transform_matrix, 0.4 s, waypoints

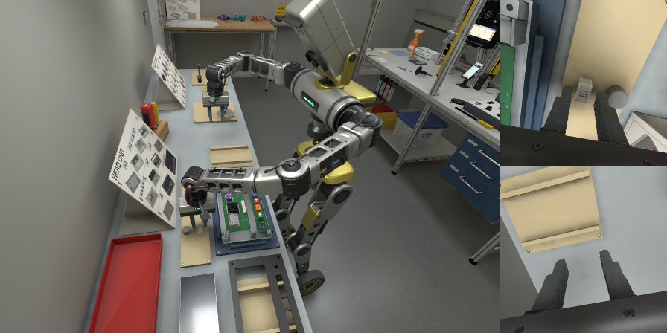R 380 -290 1032, 0 0 -100, 98 -19 0, 40. L 571 153 898, 0 0 -100, 99 -15 0, 28. Base. Camera 653 736 1645, -31 -70 -64, -93 37 5
right matrix: 0.194 0.981 -0.004 0.380 0.981 -0.194 -0.001 -0.290 -0.002 -0.003 -1.000 1.032; gripper: 0.040
left matrix: 0.145 0.989 -0.001 0.571 0.989 -0.145 0.002 0.153 0.001 -0.001 -1.000 0.898; gripper: 0.028
base: 0.000 0.000 0.000

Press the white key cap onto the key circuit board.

right matrix: 0.186 0.983 0.003 0.380 0.983 -0.186 0.000 -0.289 0.001 0.003 -1.000 1.033
left matrix: 0.154 0.988 0.002 0.571 0.988 -0.154 0.002 0.153 0.002 0.002 -1.000 0.882
